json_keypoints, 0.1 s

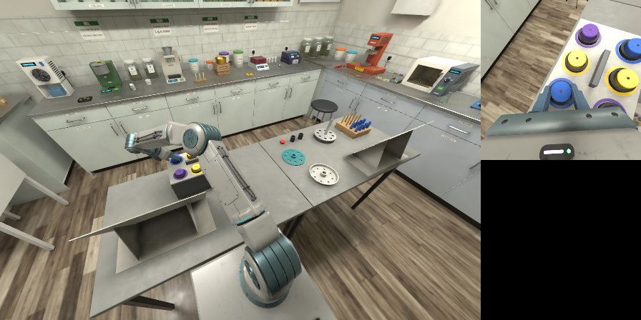R 713 170 1026, 30 -52 -80, -87 -50 -1, 40. Base. Camera -3 116 1623, 64 -30 -71, -42 -91 0
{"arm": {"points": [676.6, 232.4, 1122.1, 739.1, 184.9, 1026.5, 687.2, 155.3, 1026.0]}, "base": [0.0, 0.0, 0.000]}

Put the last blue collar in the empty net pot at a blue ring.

{"arm": {"points": [677.6, 232.1, 1115.9, 737.5, 183.2, 1020.3, 690.8, 156.5, 1019.8]}}
